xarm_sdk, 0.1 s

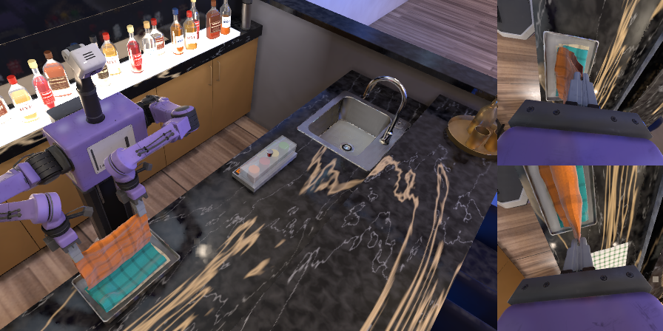R 450 -351 257, 24 0 -97, 97 0 24, 3. L 453 -118 255, 24 0 -97, 97 0 24, 3. Base. Camera 1121 -455 1261, -40 55 -73, 75 65 8
right.set_servo_cartesian([450.5, -350.7, 256.8, 166.0, -0.2, 90.0])
right.set_gripper_position(23)
left.set_servo_cartesian([452.8, -117.8, 255.3, 166.2, 0.1, 89.8])
left.set_gripper_position(25)
base.move(0.0, 0.0, 0.0)

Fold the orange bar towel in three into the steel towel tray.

right.set_servo_cartesian([477.9, -351.0, 232.5, 164.2, 0.1, 90.1])
right.set_gripper_position(22)
left.set_servo_cartesian([479.6, -117.9, 231.1, 164.6, 0.2, 89.8])
left.set_gripper_position(47)
